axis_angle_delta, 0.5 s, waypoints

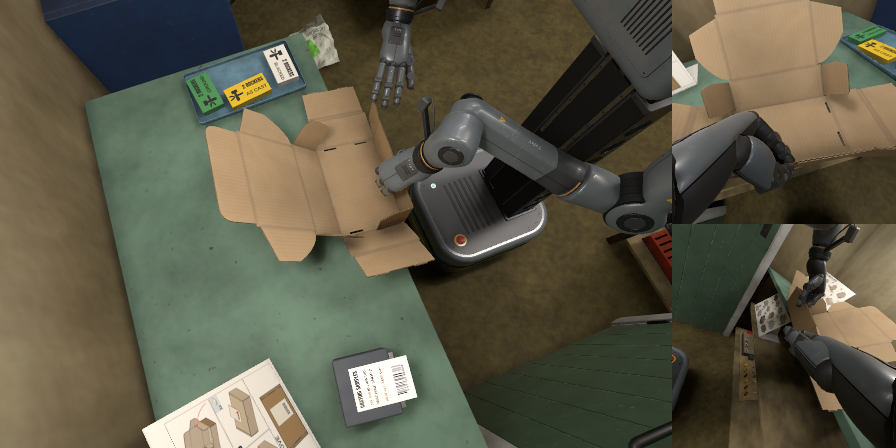R 335 -255 815, 9 12 -99, 54 83 15, 28, tips 58 103 74, 33 143 97, 6 153 101, -22 147 93. L 454 -9 866, -22 -35 -91, -95 -13 28, 1, tips 16 -36 122, 24 -49 124, 6 -57 124, -14 -63 120. Base. Camera 698 296 1657, -10 -28 -96, -93 36 -1

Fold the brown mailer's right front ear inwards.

right position: 8.2 0.0 -0.7; rotation: 0.05 0.05 1.00 8.4; gripper: 2.8; thumb: 0.0 0.0 0.0; index: 0.0 0.0 0.0; middle: 0.0 -0.1 0.1; ring: 0.1 -0.4 0.5
left position: 0.1 -0.1 0.0; rotation: -0.68 0.74 0.05 0.5; gripper: 0.0; thumb: 0.6 -2.3 -1.0; index: -0.1 1.6 -0.8; middle: 0.0 0.8 -0.4; ring: 0.0 0.1 0.0
base: 0.0 0.0 0.0
